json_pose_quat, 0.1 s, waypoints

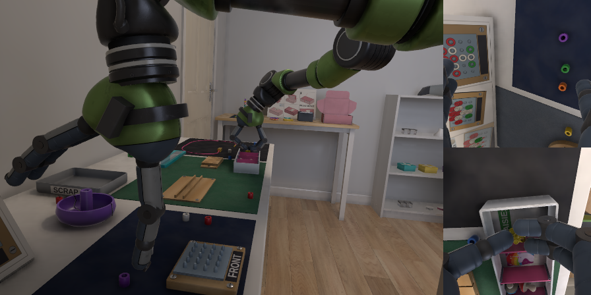R 386 -506 28, 0 1 -100, -100 -9 0, 5, tips 0 -12 129, 12 5 129, -12 14 131. L 451 265 106, 50 0 -87, -87 0 -50, 126, tips 0 75 145, 12 -74 147, -12 -74 147. Base. Camera 257 520 233, 21 -96 -19, -97 -22 4
{"right": {"position": [0.386, -0.506, 0.028], "rotation": [0.002, -0.739, 0.674, 0.003], "gripper": 0.005, "thumb": [0.000, -0.012, 0.129], "index": [0.012, 0.005, 0.129], "middle": [-0.012, 0.014, 0.131]}, "left": {"position": [0.451, 0.265, 0.106], "rotation": [0.183, -0.683, 0.684, -0.182], "gripper": 0.126, "thumb": [0.000, 0.075, 0.145], "index": [0.012, -0.074, 0.147], "middle": [-0.012, -0.074, 0.147]}, "base": [0.000, 0.000, 0.000]}

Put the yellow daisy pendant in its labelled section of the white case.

{"right": {"position": [0.386, -0.506, 0.023], "rotation": [0.000, -0.739, 0.674, 0.001], "gripper": 0.000, "thumb": [0.000, -0.010, 0.128], "index": [0.012, 0.006, 0.129], "middle": [-0.012, 0.009, 0.129]}, "left": {"position": [0.451, 0.266, 0.105]}}
